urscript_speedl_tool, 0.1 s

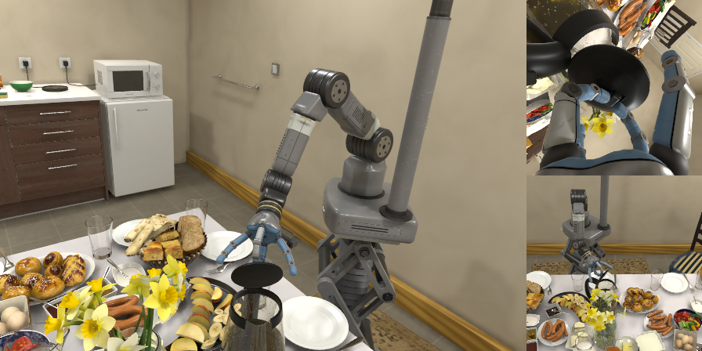R 17 482 676, -18 47 -87, -14 -88 -45, 10, tips 0 -17 112, 80 0 119, 0 6 112, -80 0 119. Camera 749, 3 37 93, 100 -7 0

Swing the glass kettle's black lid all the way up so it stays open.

speedl(in_tool([-0.011, -0.005, -0.047, -0.57, 0.14, 0.21]), a=5)
rq_move(255)
set_thumb([0.000, 0.000, 0.000])
set_index([0.000, 0.000, 0.000])
set_middle([0.000, 0.000, 0.000])
set_ring([0.000, 0.000, 0.000])
